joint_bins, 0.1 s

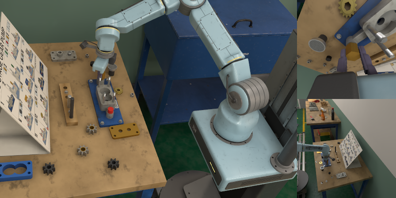R joints -105 -63 -112 97 -87 79 -161, 499 -318 64, 0 0 -100, 50 87 0, 28. Torso joints 525. Camera 821 788 1071, -32 -65 -69, -94 28 17

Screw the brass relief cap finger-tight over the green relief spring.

129 128 129 129 127 129 145 0 128
